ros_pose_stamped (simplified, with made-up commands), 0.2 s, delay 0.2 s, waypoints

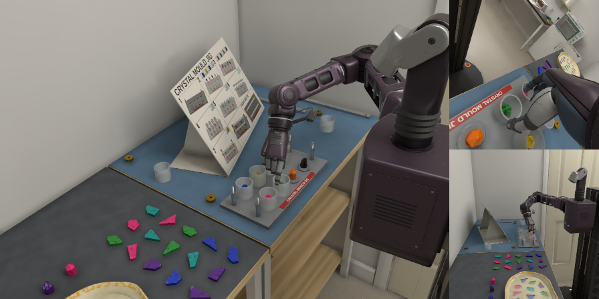R 354 -127 77, 0 0 -100, -24 97 0, 38, tips 13 5 105, 12 74 105, 5 36 62, -8 34 55, -19 34 48. Base. Camera -3 670 759, 45 -69 -57, -86 -51 -6
pose: {position: {x: 0.3539, y: -0.1274, z: 0.0774}, orientation: {x: 0.119, y: -0.993, z: 0.000, w: 0.000}}
gripper: {position: 0.0375}
thumb: {thumb_x: 0.0129, thumb_y: 0.0049, thumb_z: 0.1045}
index: {index_x: 0.0125, index_y: 0.0738, index_z: 0.1055}
middle: {middle_x: 0.0055, middle_y: 0.0362, middle_z: 0.0620}
ring: {ring_x: -0.0084, ring_y: 0.0337, ring_z: 0.0546}
little: {little_x: -0.0186, little_y: 0.0335, little_z: 0.0478}
base: {forward: 0.0000, left: 0.0000, turn_left: 0.000}

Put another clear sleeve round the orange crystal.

pose: {position: {x: 0.3796, y: -0.1119, z: 0.0974}, orientation: {x: -0.035, y: -0.999, z: 0.000, w: 0.001}}
gripper: {position: 0.0380}
thumb: {thumb_x: 0.0130, thumb_y: 0.0043, thumb_z: 0.1045}
index: {index_x: 0.0125, index_y: 0.0742, index_z: 0.1055}
middle: {middle_x: 0.0055, middle_y: 0.0363, middle_z: 0.0621}
ring: {ring_x: -0.0085, ring_y: 0.0337, ring_z: 0.0547}
little: {little_x: -0.0176, little_y: 0.0325, little_z: 0.0499}
